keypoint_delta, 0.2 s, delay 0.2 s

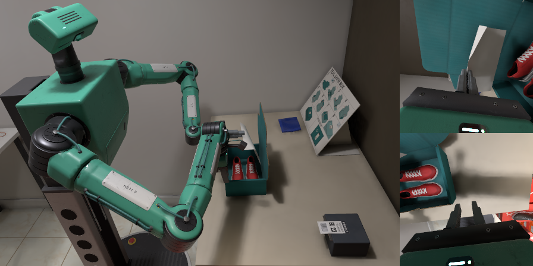R 5 782 868, 13 99 -1, -5 0 -100, 25. L 92 743 1086, 99 12 5, -12 99 0, 2. Base. Camera 940, -7 55 83, 99 12 0

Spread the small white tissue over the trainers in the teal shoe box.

R500500499 L504502451500500499500509499 B500500500
